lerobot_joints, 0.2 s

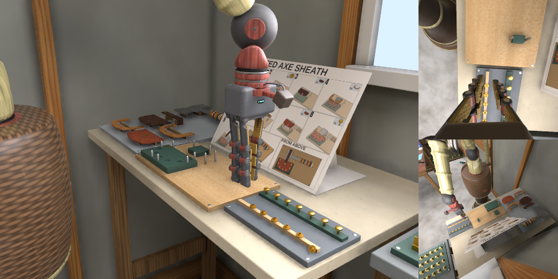R joints 41 22 31 93 1 34 -134, 452 -363 75, 0 1 -100, 100 5 0, 20. Torso joints 284. Base. Camera -28 -859 371, 58 75 -32, 79 -61 0
{"j1.pos": 41.0, "j2.pos": 22.0, "j3.pos": 30.8, "j4.pos": 92.9, "j5.pos": 0.8, "j6.pos": 34.5, "j7.pos": -134.5, "grip.pos": 16, "t1.pos": 283.6, "forward.pos": 0.0, "left.pos": 0.0, "turn_left.pos": 0.0}

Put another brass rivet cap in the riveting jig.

{"j1.pos": 42.8, "j2.pos": 25.4, "j3.pos": 31.0, "j4.pos": 90.2, "j5.pos": 0.1, "j6.pos": 33.5, "j7.pos": -130.1, "grip.pos": 16, "t1.pos": 283.5, "forward.pos": 0.0, "left.pos": 0.0, "turn_left.pos": 0.0}
